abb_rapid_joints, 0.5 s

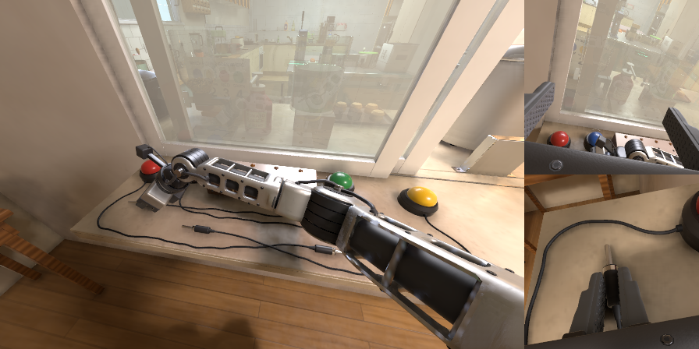R joints 64 -14 -72 61 -110 47 -18, 452 290 19, 11 78 -62, 99 -14 0, 15. L joints 29 71 53 129 -81 88 25, 306 343 421, 93 -35 -13, -34 -93 9, 110. Torso joints 388. Base. Head -3 40. Camera 125 -5 371, 76 -4 -64, -5 -100 0
T_ROB_R: MoveAbsJ [63.9,-14.0,-71.6,61.0,-110.2,47.4,-18.2], vmax, fine, tool0;
T_ROB_R: g_MoveTo 14.6;
T_ROB_L: MoveAbsJ [28.9,70.5,53.1,128.6,-81.1,87.6,25.4], vmax, fine, tool0;
T_ROB_L: g_MoveTo 110.0;
Set_torso [388.4];
Set_base [0.0,0.0,0.0];
Set_head [-3.1,40.0];

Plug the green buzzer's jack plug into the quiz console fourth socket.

T_ROB_R: MoveAbsJ [74.4,-11.1,-70.6,64.8,-103.8,60.2,-31.2], vmax, fine, tool0;
T_ROB_R: g_MoveTo 0.0;
Set_base [-0.3,0.0,0.0];
